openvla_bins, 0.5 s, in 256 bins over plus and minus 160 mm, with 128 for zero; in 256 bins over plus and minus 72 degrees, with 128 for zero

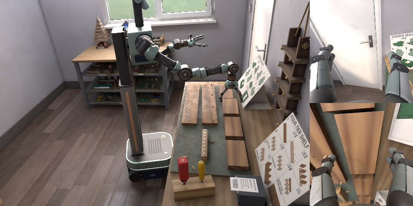R 532 -22 1704, 6 92 39, 98 2 -21, 126, tips 0 -72 146, 12 71 146, -12 71 146. L 429 -542 2117, 99 -11 -2, 6 70 -72, 126, tips 0 75 145, 12 -74 147, -12 -74 147. Base. Camera 1784, -10 -86 -51

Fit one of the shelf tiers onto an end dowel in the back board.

129 133 131 128 128 128 249 128 130 128 128 126 128 128 126 128 128 128 128 128 128 128 255 128 128 128 128 128 128 128 128 128 128 128 128
